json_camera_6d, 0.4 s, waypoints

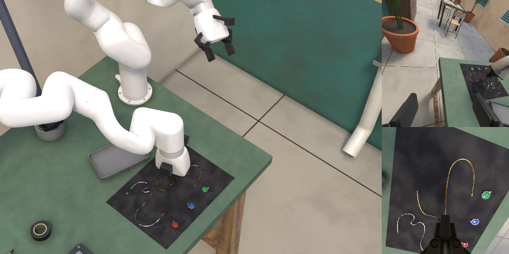R -56 158 1864, 1 62 78, 92 30 -25, 0. L 101 -245 1977, 37 93 0, -71 29 -64, 89. Camera 2478, 0 -62 -78
{"right": {"position": [-0.056, 0.158, 1.864], "rotation": [0.384, -0.725, 0.571, 0.923, 0.296, -0.245], "gripper": 0.000}, "left": {"position": [0.101, -0.245, 1.977], "rotation": [0.591, -0.237, -0.771, -0.715, 0.289, -0.637], "gripper": 0.089}}

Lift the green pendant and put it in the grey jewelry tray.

{"right": {"position": [-0.074, 0.094, 1.780], "rotation": [0.400, -0.733, 0.551, 0.914, 0.276, -0.297], "gripper": 0.000}, "left": {"position": [0.100, -0.236, 1.974], "rotation": [0.632, -0.229, -0.740, -0.683, 0.287, -0.672], "gripper": 0.049}}
